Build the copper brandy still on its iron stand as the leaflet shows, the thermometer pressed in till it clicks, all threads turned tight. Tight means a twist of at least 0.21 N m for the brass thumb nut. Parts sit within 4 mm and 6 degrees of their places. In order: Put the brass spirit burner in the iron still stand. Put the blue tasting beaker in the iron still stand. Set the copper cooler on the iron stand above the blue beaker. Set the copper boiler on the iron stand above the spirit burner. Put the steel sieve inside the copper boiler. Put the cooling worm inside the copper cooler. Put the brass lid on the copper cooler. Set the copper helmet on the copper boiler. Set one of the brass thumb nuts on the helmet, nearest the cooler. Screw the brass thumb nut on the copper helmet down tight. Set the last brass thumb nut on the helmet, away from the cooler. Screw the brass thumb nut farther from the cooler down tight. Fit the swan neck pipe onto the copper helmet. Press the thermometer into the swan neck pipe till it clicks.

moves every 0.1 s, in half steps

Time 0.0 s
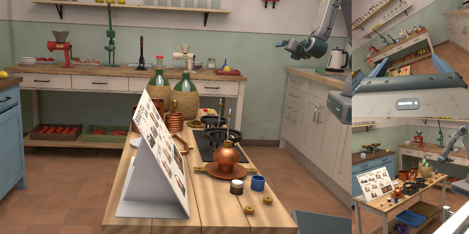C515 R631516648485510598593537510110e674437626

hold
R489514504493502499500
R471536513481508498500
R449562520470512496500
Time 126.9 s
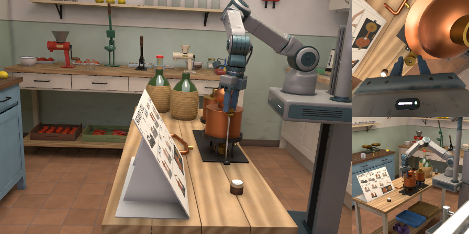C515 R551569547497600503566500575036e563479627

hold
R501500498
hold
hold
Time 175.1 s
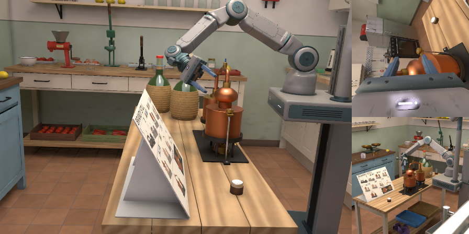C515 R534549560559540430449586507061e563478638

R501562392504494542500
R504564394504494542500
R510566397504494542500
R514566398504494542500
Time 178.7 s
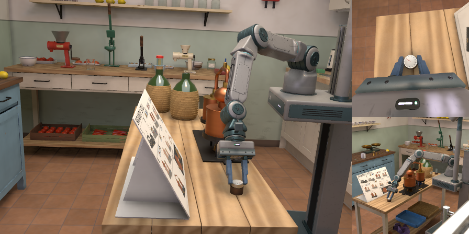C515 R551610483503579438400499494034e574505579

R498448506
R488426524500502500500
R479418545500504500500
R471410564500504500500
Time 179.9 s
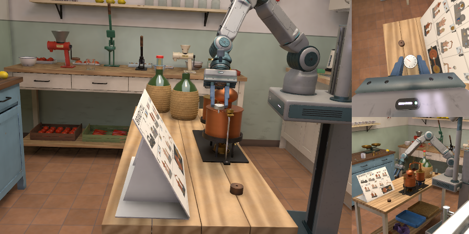C515 R538557525495579439400499505034e581457617

R496416596500506500500
R501418597500506500500
R507418599500506497500
R514420600500508497500
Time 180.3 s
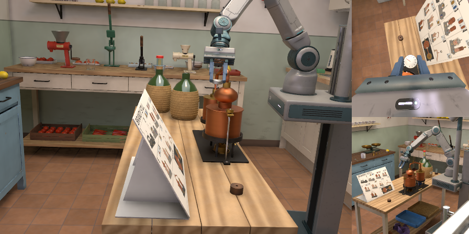C515 R538540546493579439401499511034e595444632

R519422599500508500500
R525426601500506500500
R529432599501506498500
R532444594501506498500
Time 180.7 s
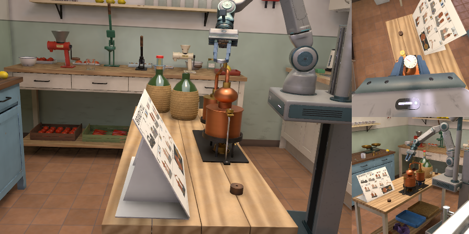C515 R544524568489579439401499517034e617433639

R533458582500506500500
R524482562
R517502540500502500500
R506508518
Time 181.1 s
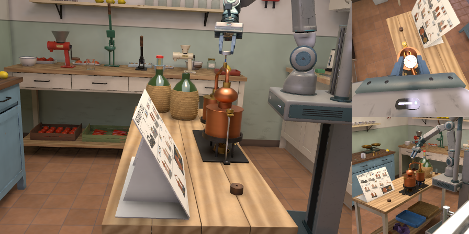C515 R550519582487579440402499520034e631430638

hold
hold
hold
hold
R500502503
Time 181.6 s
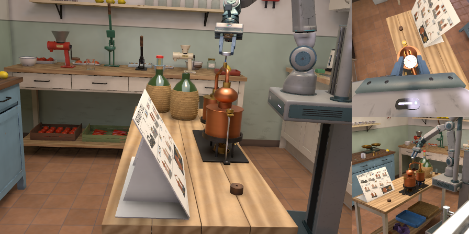C515 R550519583487579440402499520034e631430638

R499506504498500499500
R500512503
R500518500
R500516500
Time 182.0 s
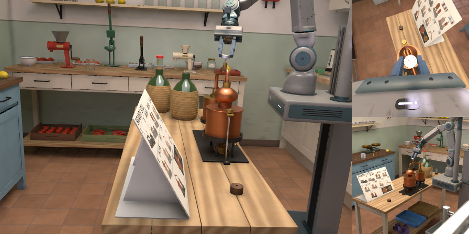C515 R550522583487579439402499520034e629430639

R500512500
hold
R500502500
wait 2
R500504500
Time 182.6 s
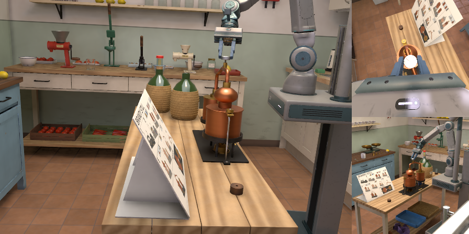C515 R550523583487578439402499520034e628430639

R500508500
R500510500
R500510500
R500510500
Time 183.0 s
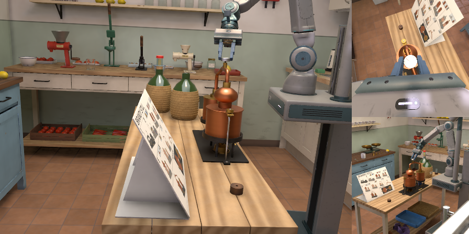C515 R550525583487578439402499520034e627430640

R502512501
R500514500
R500514500
R500514500
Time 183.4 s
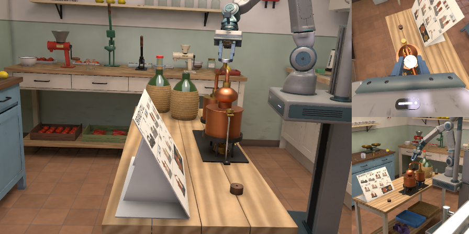C515 R550526583487578439402499520034e626431640

R502516501
hold
hold
R500512500
R500508500501500498500
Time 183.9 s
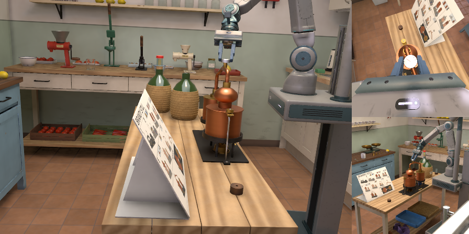C515 R550526583487578439402499520034e626431640

R500504500
R500500500500500500500
hold
hold
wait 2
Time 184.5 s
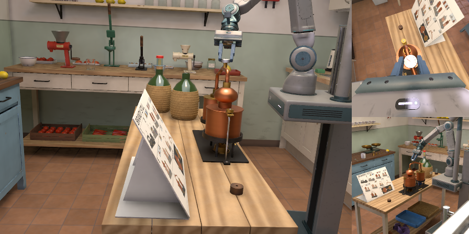C515 R550526583487578439402499520034e626431640

R500500500500500500514
hold
hold
hold
R500494500
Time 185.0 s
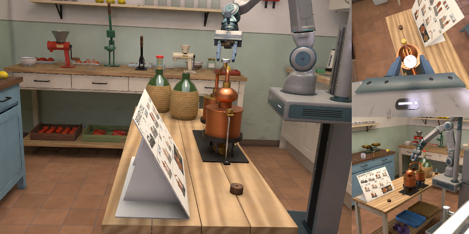C515 R550526583487578439402499520048e626431640

R500482500
R500464503
R501444506
R503434521500500500522
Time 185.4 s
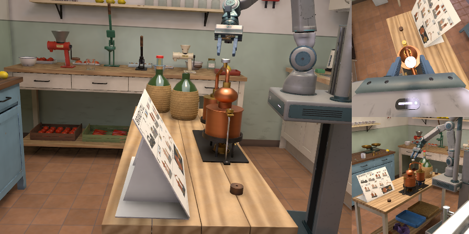C515 R550519584487578439402499520048e631430638

R510440547
R513450563
R513462565
R509476552
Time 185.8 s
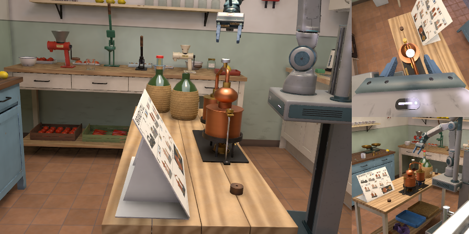C515 R552507596486578439402499520070e641428635

R506484534
R504490517
R502496507
hold
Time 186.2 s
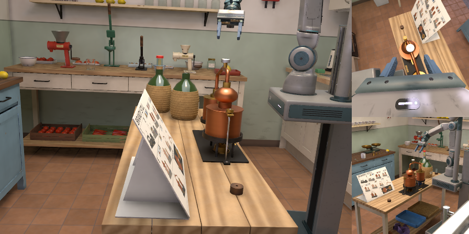C515 R553505600487578439402499520070e643428635

hold
hold
hold
hold
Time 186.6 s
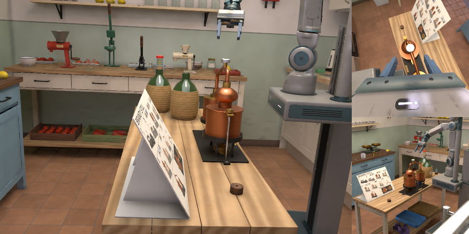C515 R553505600487578439402499520070e643428635

hold
hold
hold
hold
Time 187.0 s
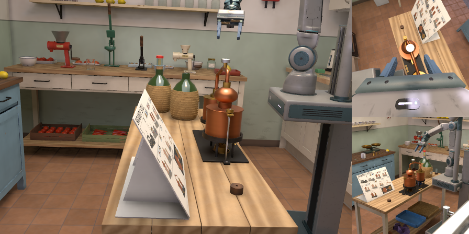C515 R553505600487578439402499520070e643428635

done
